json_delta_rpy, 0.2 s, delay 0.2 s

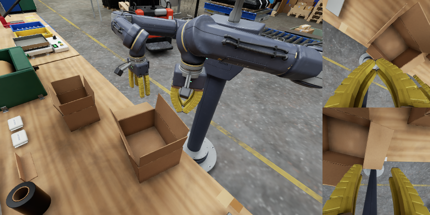R 597 -179 241, -1 0 -100, -29 -96 0, 73. L 656 84 324, 3 -1 -100, 48 -87 2, 0. Camera 1030 255 696, -60 -42 -68, -60 80 4

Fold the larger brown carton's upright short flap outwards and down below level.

{"right": {"position": {"x": 9.0, "y": -2.5, "z": -20.3}, "rotation": {"roll": 0.2, "pitch": -0.3, "yaw": -2.4}, "grip": 0.65}, "left": {"position": {"x": 26.8, "y": -10.1, "z": -18.8}, "rotation": {"roll": -0.1, "pitch": -0.4, "yaw": 3.7}}}
